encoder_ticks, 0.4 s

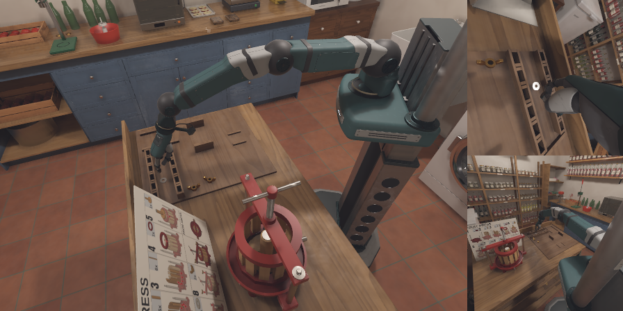R joints -22 76 38 45 -40, 741 269 84, 3 -41 -91, 54 78 -33, 0, tips 33 78 94, 29 110 122, 5 40 64. Torso joints 753. Base. Camera 330 877 774, 18 -68 -71, -98 -21 -5
1794,2912,2476,2555,1594,0,33,78,94,29,110,122,5,40,64,753,0,0,2048

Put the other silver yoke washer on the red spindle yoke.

1794,2933,2479,2531,1594,0,32,78,94,29,110,122,5,40,64,753,0,0,2048
